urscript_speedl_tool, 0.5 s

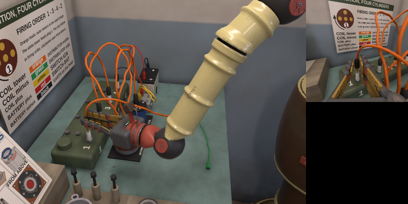R -196 517 681, -84 13 52, 52 -1 85, 16. Base. Camera 1471, 0 55 83, 100 0 0

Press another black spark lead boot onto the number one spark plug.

speedl(in_tool([-0.008, 0.001, 0.000, 0.00, 0.01, -0.02]), a=5)
rq_move(237)
set_base([0.000, 0.000, 0.000])
